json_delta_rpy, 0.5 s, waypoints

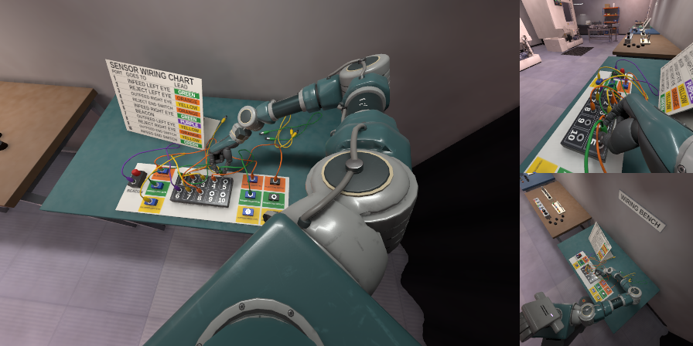R 412 -148 109, -38 48 -79, 77 63 1, 3, tips 13 34 124, 16 58 125, 7 45 63, -10 43 56, -22 42 51. Base. Head -44 64. Camera 98 -49 694, 31 -30 -90, -70 -72 0

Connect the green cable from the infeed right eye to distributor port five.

{"arm": {"position": {"x": -14.0, "y": 3.5, "z": -20.1}, "grip": 0.00, "thumb": {"thumb_x": 2.3, "thumb_y": 12.4, "thumb_z": -3.6}, "index": {"index_x": 1.6, "index_y": -11.1, "index_z": -4.0}, "ring": {"ring_x": -0.2, "ring_y": -0.6, "ring_z": 0.2}, "little": {"little_x": 0.4, "little_y": 0.0, "little_z": 0.0}}, "base": {"forward": 0.0, "left": 0.1, "turn_left": 0.0}, "head": {"pan": 0.1, "tilt": 0.0}}
